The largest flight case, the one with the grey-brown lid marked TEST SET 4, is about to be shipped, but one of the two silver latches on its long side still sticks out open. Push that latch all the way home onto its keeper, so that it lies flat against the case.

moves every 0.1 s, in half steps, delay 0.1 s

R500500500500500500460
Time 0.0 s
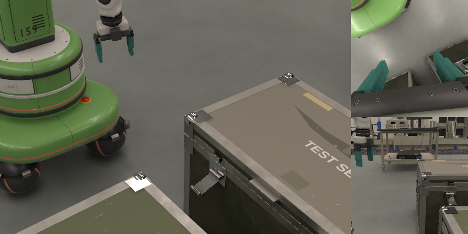C536 R457747668503600507594495533094e383671704

R507502486499498497460
R518506462498496492460
R531512436496492485500
R542516420494490479460
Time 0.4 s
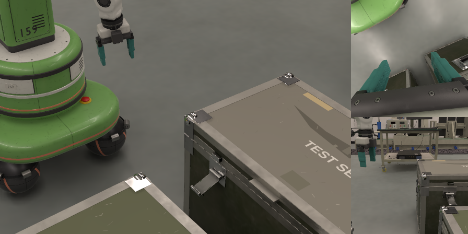C536 R460748663507600506593491535081e384673702

R547518409494488479460
R546516406493488478460
R546516406493488478460
R546516406493490478460
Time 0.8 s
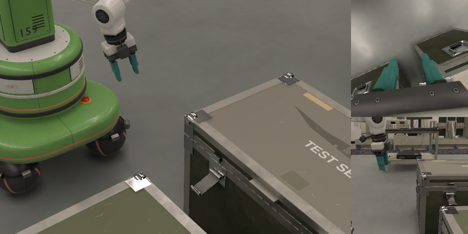C536 R469751644522598502588479544045e389681693

R547516404491490477460
R546514406490490479500
R546514406490490479500
R546514406490490479500
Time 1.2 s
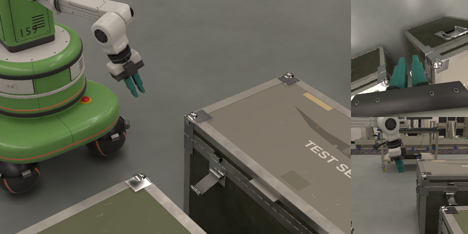C536 R479755623537593499580469552009e396688683

R545516405490490479500
R545516405488490478500
R546514406487490479500
R546514406487490479500
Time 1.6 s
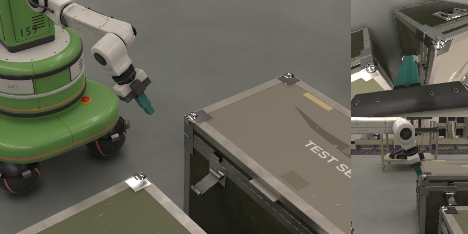C536 R488759603551586495570462560000e405693673

R541512414489492481500
R532510430491494484500
R520506456494496491500
R508502481
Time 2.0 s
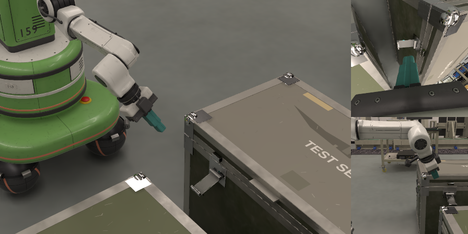C536 R496761587561579492561458567000e415696662

hold
hold
hold
R500504500
R500518500e497518498
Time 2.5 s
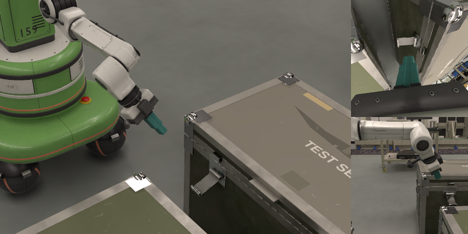C536 R496761585562578492561458567000e417697661

R500534500e496536499
R499548502e497546501
R500552500e503544499
R500548500e503542499
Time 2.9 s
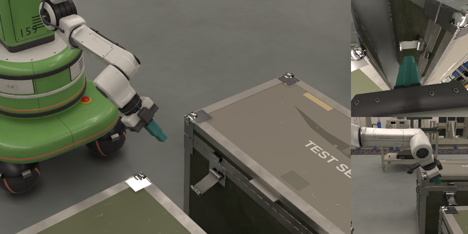C536 R496770585562578492561459567000e416703661

R500542500e500542500
R500536500e497542501
R500524500e496538502
hold
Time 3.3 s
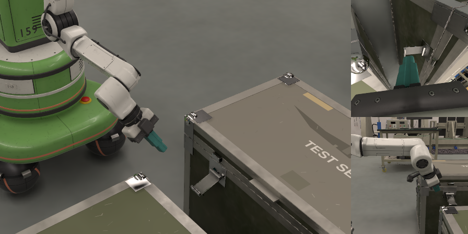C536 R496778585562578492561458567000e416712660

hold
hold
hold
hold
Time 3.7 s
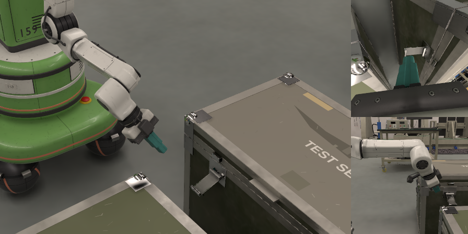C536 R496779585562578492561459567000e416714661

R520524499
R543548497
R560570497
R568580495
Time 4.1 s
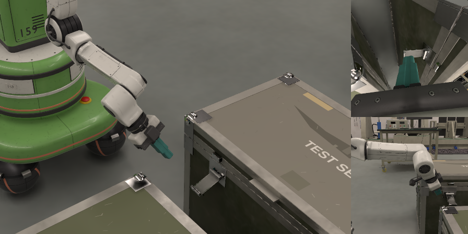C536 R502785585562578492561458567000e419715658

R571588495
R572586493
R565578493
R556566492
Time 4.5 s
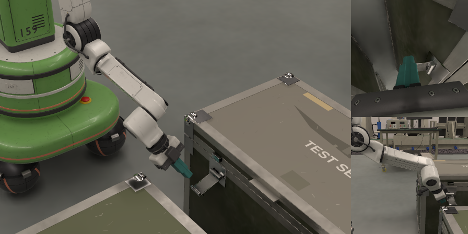C536 R517804583562578492561458567000e434714647

R542550492
R527530492
R501490488
R482454483
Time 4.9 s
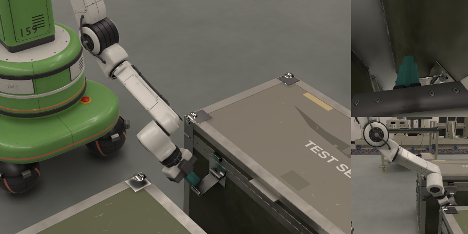C536 R525813582562578492561458567000e449710637

R478436483
R489436488
R505436496
R518438502
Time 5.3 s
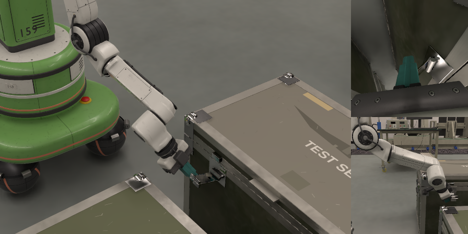C536 R521801580561579492561459567000e441713642

R529450507
R535464509
R532478514
R527486513
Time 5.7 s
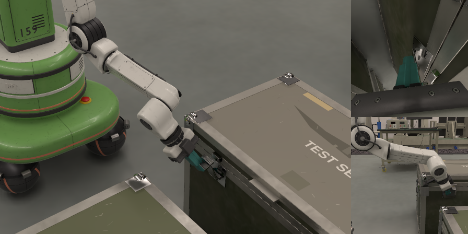C536 R527792581562578492561459567000e438714645

R518492509
hold
hold
R484488494
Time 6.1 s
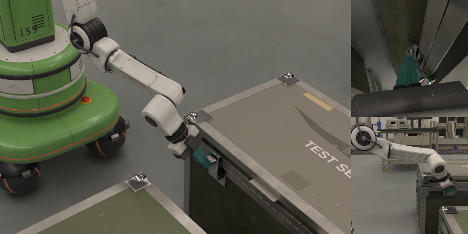C536 R529791582561578492562459567000e439714645

R465476488499500497540
R441456487500500500540
R431438492500500500540
R429420498500500500540
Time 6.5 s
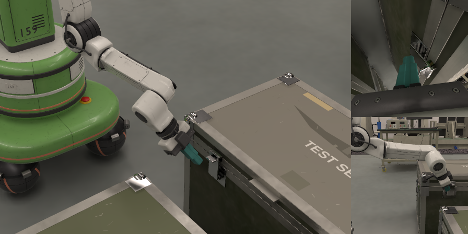C536 R521784581562578492561459568002e434714648

R435412504500500500540
R446408509500498500540
R453412512500498500540
R463426512501500498540
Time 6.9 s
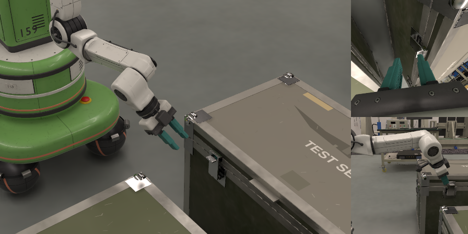C536 R508766582562578491561459568038e423715656

R474446509503500499540
R488470507502500501540
R496490502500500500533
hold
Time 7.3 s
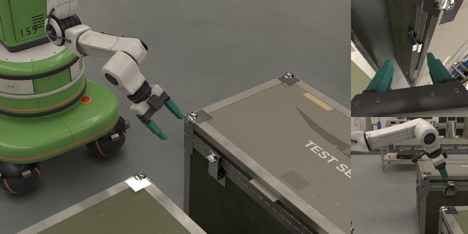C536 R503756584562578492561459568074e419715659

R500500500
hold
hold
hold
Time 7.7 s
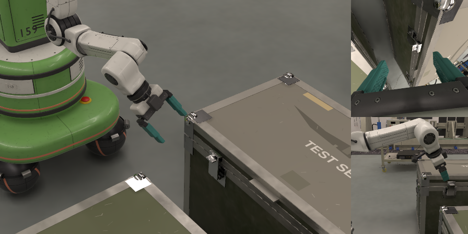C536 R503756584562578492561459568093e419715659

hold
hold
hold
hold
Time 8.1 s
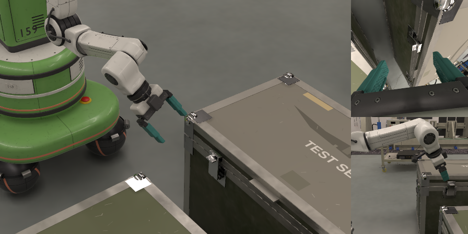C536 R503756584562578492561459568093e419715659

hold
